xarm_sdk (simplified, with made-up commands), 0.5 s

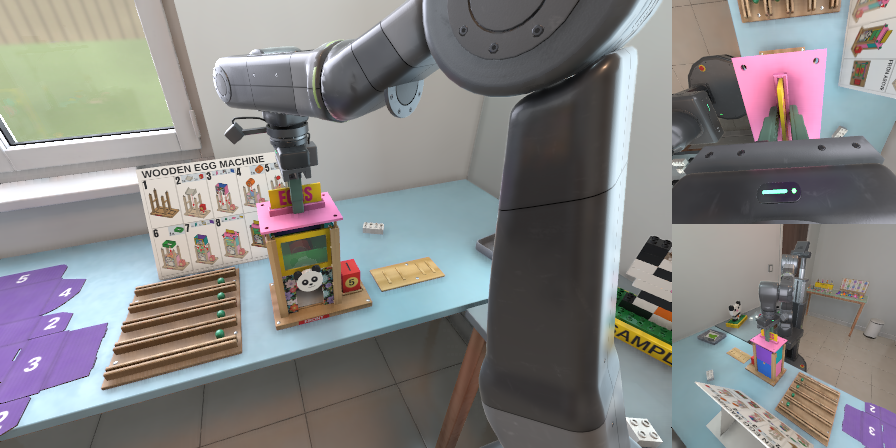R 538 175 1021, 0 0 -100, 100 -1 0, 15. Base. Camera 21 242 1303, 81 -22 -54, -29 -96 -3
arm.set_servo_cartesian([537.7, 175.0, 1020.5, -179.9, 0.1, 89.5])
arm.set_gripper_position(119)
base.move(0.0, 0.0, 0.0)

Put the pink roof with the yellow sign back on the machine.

arm.set_servo_cartesian([537.5, 175.5, 1013.3, -179.9, 0.1, 89.5])
arm.set_gripper_position(0)
base.move(-0.2, 0.2, 0.0)
